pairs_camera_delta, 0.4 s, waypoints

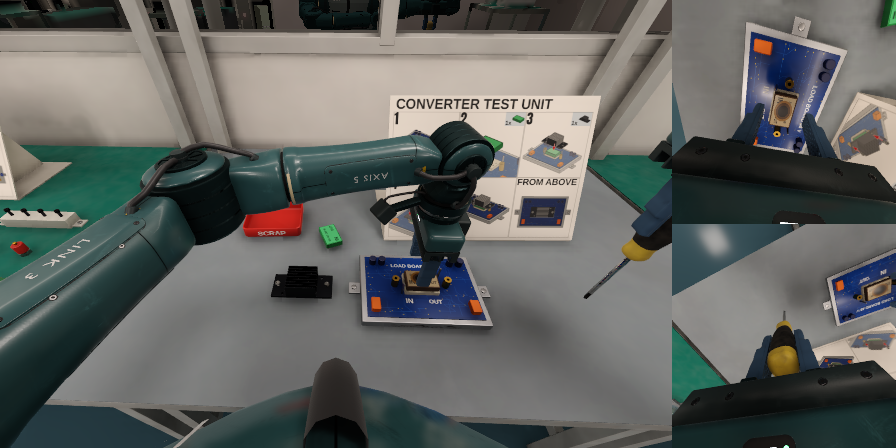R 393 3 325, 1 74 68, -98 -13 15, 29. L 144 69 467, 0 73 68, 4 -68 73, 54. Base. Head 0 43. Camera 1249, 0 -73 -68

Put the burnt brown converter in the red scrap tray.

R: position x=+0 y=+0 z=+0 grip=-29 | L: position x=+11 y=+5 z=+5 rotation rx=+0.1 ry=+0.0 rz=-0.1 | base forward=+0 left=+0 turn_left=+0.0
